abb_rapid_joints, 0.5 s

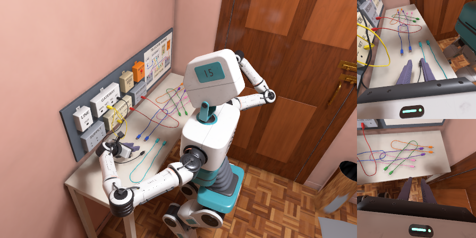R joints 97 133 -50 125 -71 99 12, 201 -530 230, 48 -13 -87, -26 -97 0, 31. L joints 100 65 -105 109 -40 56 -71, 410 123 94, -7 -78 -62, -100 9 0, 31. Torso joints 246. Base. Camera -147 877 1117, 29 -70 -66, -90 -43 6
T_ROB_R: MoveAbsJ [96.7,133.5,-49.5,125.3,-71.1,99.4,11.6], vmax, fine, tool0;
T_ROB_R: g_MoveTo 30.8;
T_ROB_L: MoveAbsJ [99.7,65.0,-104.9,108.8,-39.8,56.3,-70.5], vmax, fine, tool0;
T_ROB_L: g_MoveTo 30.8;
Set_torso [246.3];
Set_base [0.0,0.0,0.0];

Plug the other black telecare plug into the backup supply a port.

T_ROB_R: MoveAbsJ [96.8,133.6,-49.8,125.4,-71.2,99.2,11.5], vmax, fine, tool0;
T_ROB_L: MoveAbsJ [95.0,63.1,-111.3,116.0,-46.9,39.5,-66.6], vmax, fine, tool0;
Set_torso [247.3];
Set_base [0.1,0.0,0.0];
